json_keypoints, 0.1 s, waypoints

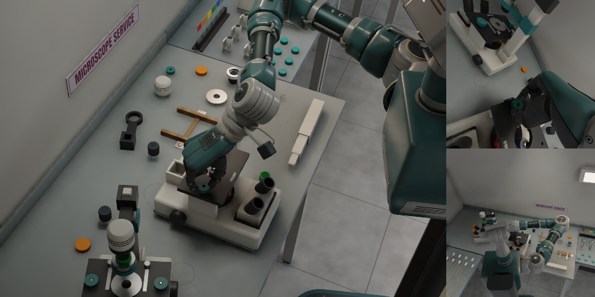R 456 17 153, 1 -1 -100, 89 45 1, 9, tips 17 29 124, 16 62 125, 7 45 63, -10 43 56, -22 42 51. Base. Camera 385 862 1186, 3 -68 -73, -99 -9 5
{"arm": {"points": [454.6, 17.7, 273.2, 443.4, 10.1, 153.1, 469.2, 23.2, 153.4], "thumb": [16.5, 29.3, 124.1], "index": [15.7, 61.7, 125.4], "middle": [6.5, 44.8, 62.7], "ring": [-10.0, 42.8, 55.6], "little": [-22.1, 42.0, 50.5]}, "base": [0.0, 0.0, 0.000]}

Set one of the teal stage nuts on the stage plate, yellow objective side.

{"arm": {"points": [454.9, 17.1, 273.2, 441.8, 8.7, 153.1, 471.5, 23.6, 153.4], "thumb": [6.9, 27.1, 124.1], "index": [25.9, 64.0, 125.5], "middle": [6.5, 44.8, 65.2], "ring": [-9.9, 41.6, 58.2], "little": [-21.6, 40.9, 53.0]}, "base": [-0.2, -0.6, 0.000]}
